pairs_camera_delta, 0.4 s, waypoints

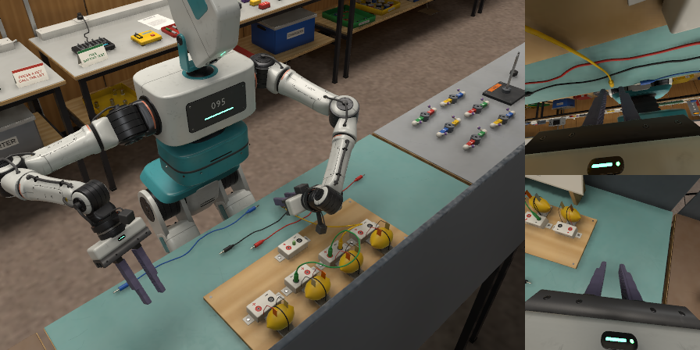R -251 269 1083, 46 86 23, -63 50 -60, 30. L 64 76 1500, -44 3 90, -84 35 -42, 30. Base. Camera 1035, -2 -78 -63

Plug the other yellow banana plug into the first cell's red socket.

R: position x=+0 y=+0 z=+0 | L: position x=+0 y=+13 z=+11 rotation rx=+0.2 ry=+0.3 rz=-0.4 | base forward=-1 left=+0 turn_left=+0.0
